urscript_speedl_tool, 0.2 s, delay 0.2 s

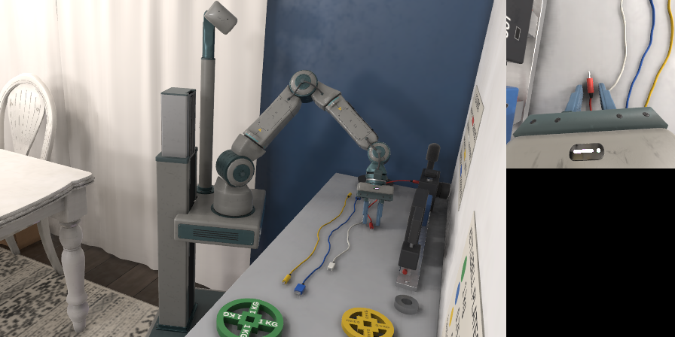R 419 582 1216, -9 91 -42, -98 -1 19, 30. Base. Camera 599, 2 33 94, 100 -6 0

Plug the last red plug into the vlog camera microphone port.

speedl(in_tool([0.000, 0.000, 0.000, 0.00, 0.00, 0.00]), a=5)
rq_move(186)
set_base([0.000, 0.000, 0.00])
